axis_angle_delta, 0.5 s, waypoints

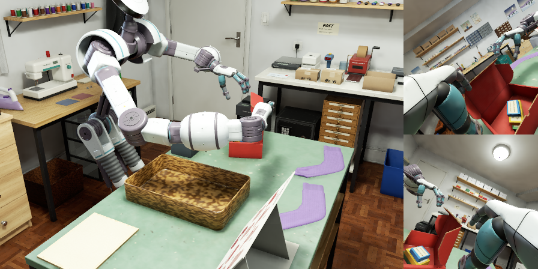R 818 -216 224, -1 73 -68, 21 67 71, 86, tips 22 5 153, 30 110 155, 6 111 154. L 628 89 238, 44 -10 -89, -86 23 -46, 87, tips 21 -5 154, 30 -111 154, 6 -115 153. Base. Camera 1056 -1731 843, -29 87 -41, 95 32 0

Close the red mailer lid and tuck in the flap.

right position: -0.9 3.9 0.2; rotation: -0.73 0.61 0.31 0.1; gripper: 8.6; thumb: 0.0 0.0 0.0; index: 0.0 0.0 0.0; middle: 0.0 0.0 0.0
left position: 1.8 6.2 2.0; rotation: -0.21 0.19 -0.96 26.3; gripper: 8.5; index: 0.0 0.0 0.0; middle: 0.0 0.4 0.1
base: 0.0 0.0 0.0
